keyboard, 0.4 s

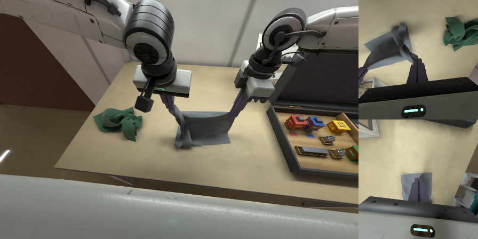R 207 350 282, -1 100 -1, -10 -1 -100, 2. L -33 314 289, 3 94 34, -99 -2 15, 2. Base. Head 6 54. Camera 1268, 0 81 58, 100 0 0

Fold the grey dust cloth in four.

R> d3 f22 w27 x2 L> d4 f31 w26 i2 e10 j4 x2
